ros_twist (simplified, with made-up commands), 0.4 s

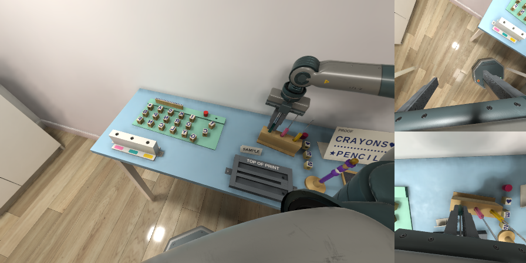R 423 -474 95, 0 0 -100, -74 -67 0, 11. L 424 457 390, 0 0 -100, 0 -100 0, 128. Base. Camera 123 -26 636, 57 -21 -80, -35 -94 0

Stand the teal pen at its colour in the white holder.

right_twist: {linear: {x: 0.001, y: 0.006, z: 0.135}, angular: {x: 0.00, y: 0.00, z: 0.00}}
right_gripper: {position: 0.007}
left_twist: {linear: {x: 0.000, y: 0.000, z: 0.000}, angular: {x: 0.00, y: 0.00, z: 0.00}}
left_gripper: {position: 0.128}
cmd_vel: {linear: {x: 0.000, y: 0.000}, angular: {z: 0.000}}
